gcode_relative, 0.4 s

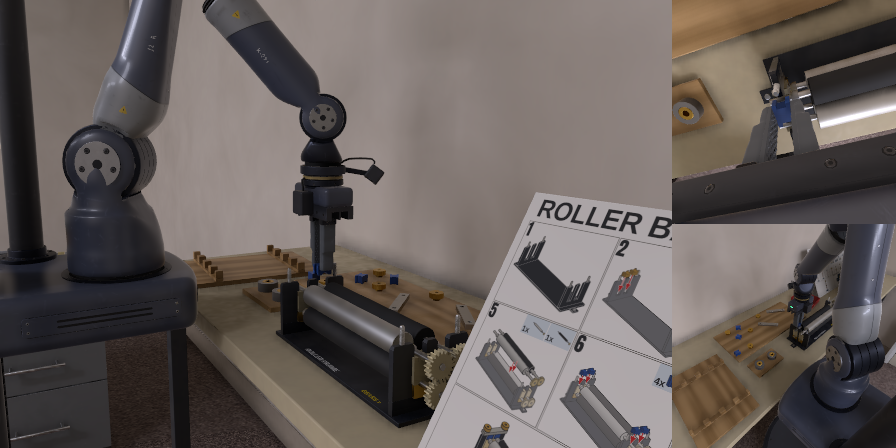R 345 -153 116, 0 0 -100, 0 -100 0, 16. Base. Camera -94 -979 337, 48 86 -17, 87 -49 0

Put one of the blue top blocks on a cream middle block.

G91 G1 X0.1 Y-0.1 Z-8.7 A0.0 B0.0 C0.0 S7.6
